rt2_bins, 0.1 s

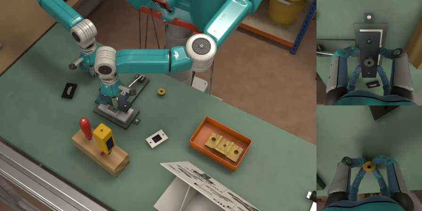R 402 -180 18, 1 0 -100, -81 -58 0, 24, tips 0 -19 122, 19 0 122, 0 18 122, -19 0 122. L 514 -3 77, 0 1 -100, 74 67 0, 54, tips 0 33 123, 34 0 123, 0 -34 123, -33 0 123. Base. Camera 1050 482 1130, -47 -27 -84, -48 88 -2

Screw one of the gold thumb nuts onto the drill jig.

0 128 128 128 128 128 128 237 128 128 128 128 128 128 128 128 128 128 128 128 128 128 127 128 128 128 176 128 128 128 128 128 128 128 128 128 128 128 128 128 128 128
